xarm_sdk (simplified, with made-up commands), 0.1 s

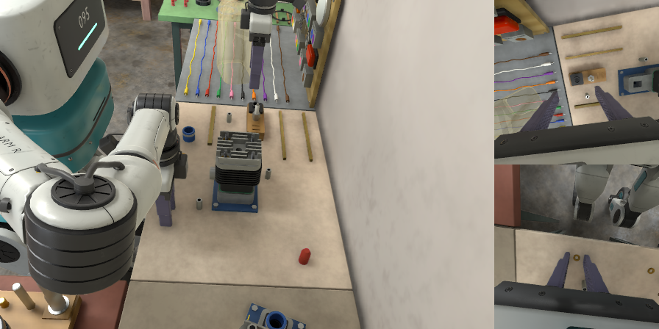R 292 -147 15, 0 0 -100, -1 100 0, 32. L 460 220 139, 0 0 -100, 0 -100 0, 86. Base. Camera 417 -621 644, 4 71 -70, 100 2 8
right.set_servo_cartesian([292.4, -146.7, 15.2, -180.0, 0.1, -179.4])
right.set_gripper_position(215)
left.set_servo_cartesian([460.5, 219.9, 138.9, -179.8, -0.1, 0.0])
left.set_gripper_position(569)
base.move(0.0, 0.0, 0.0)

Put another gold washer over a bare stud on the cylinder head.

right.set_servo_cartesian([292.4, -146.7, 10.2, -180.0, 0.1, -179.3])
left.set_servo_cartesian([460.3, 219.8, 138.6, -179.8, -0.1, 0.0])
